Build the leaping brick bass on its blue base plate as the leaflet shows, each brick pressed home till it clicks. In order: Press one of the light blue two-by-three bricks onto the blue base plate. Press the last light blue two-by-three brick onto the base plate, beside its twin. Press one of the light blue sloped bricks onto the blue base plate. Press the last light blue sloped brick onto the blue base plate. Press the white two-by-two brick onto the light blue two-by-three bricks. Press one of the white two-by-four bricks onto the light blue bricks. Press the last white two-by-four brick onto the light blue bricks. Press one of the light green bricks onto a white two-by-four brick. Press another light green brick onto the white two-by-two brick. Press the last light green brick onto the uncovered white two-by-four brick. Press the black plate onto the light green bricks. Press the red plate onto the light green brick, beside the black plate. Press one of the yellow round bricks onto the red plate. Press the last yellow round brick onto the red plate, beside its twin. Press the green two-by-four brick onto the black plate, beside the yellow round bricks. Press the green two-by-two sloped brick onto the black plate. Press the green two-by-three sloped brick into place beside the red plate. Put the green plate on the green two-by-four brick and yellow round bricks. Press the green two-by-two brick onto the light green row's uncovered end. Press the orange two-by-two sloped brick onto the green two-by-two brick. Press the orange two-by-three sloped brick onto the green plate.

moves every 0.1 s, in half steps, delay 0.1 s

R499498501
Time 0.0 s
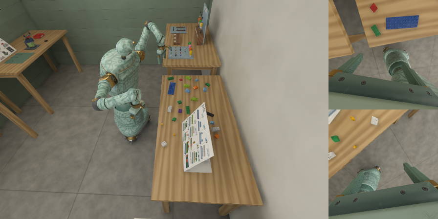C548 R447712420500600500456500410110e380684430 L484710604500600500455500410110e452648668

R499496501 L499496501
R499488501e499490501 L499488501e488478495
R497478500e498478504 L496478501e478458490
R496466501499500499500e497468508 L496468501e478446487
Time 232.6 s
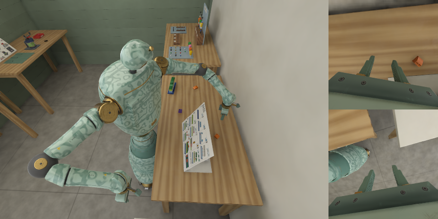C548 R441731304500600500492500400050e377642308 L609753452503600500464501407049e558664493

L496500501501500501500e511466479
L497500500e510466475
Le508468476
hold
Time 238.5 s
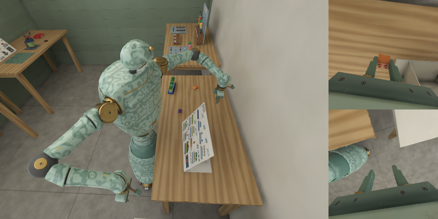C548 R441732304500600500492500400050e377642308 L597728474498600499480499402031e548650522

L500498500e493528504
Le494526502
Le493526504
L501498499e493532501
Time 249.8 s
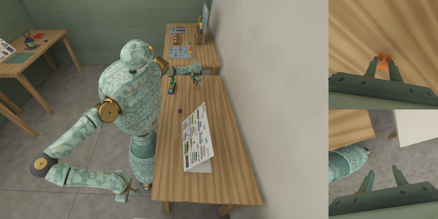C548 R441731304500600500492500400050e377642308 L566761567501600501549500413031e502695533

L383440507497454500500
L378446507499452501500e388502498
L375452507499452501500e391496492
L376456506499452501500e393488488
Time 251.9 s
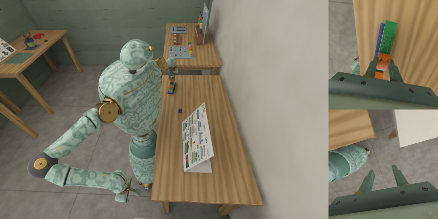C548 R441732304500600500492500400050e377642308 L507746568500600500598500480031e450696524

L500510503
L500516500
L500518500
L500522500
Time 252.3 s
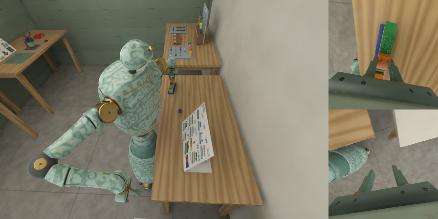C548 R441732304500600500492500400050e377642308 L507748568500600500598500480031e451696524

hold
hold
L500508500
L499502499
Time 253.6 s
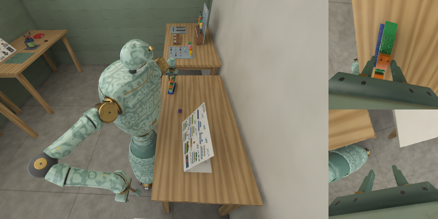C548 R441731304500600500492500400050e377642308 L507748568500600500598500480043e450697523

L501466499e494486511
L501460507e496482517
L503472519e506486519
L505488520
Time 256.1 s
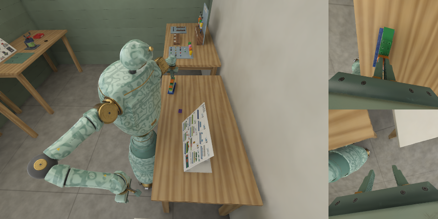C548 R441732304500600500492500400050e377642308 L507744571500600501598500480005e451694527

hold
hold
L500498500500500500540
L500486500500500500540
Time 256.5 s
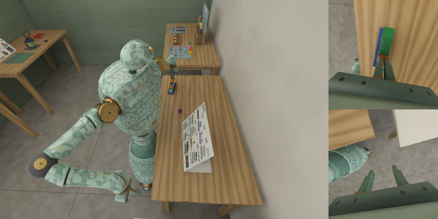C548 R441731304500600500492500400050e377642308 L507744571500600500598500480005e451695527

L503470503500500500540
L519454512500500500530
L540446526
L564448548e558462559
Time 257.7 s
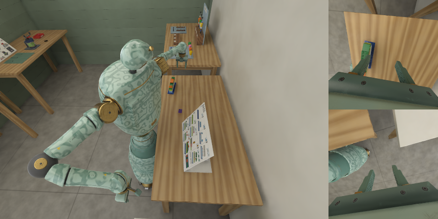C548 R441731304500600500492500400050e377642308 L531723589500600500598500480070e474678546

hold
hold
hold
hold
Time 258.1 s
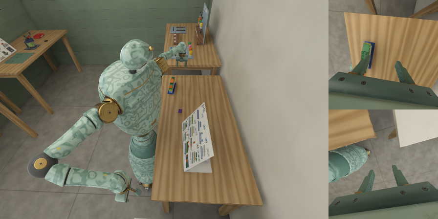C548 R441731304500600500492500400050e377642308 L531723589500600500598500480070e474678546

hold
hold
hold
hold
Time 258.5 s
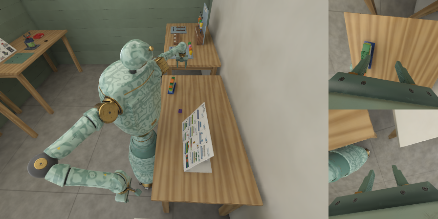C548 R441731304500600500492500400050e377642308 L531723589500600501598500480070e474678546

done
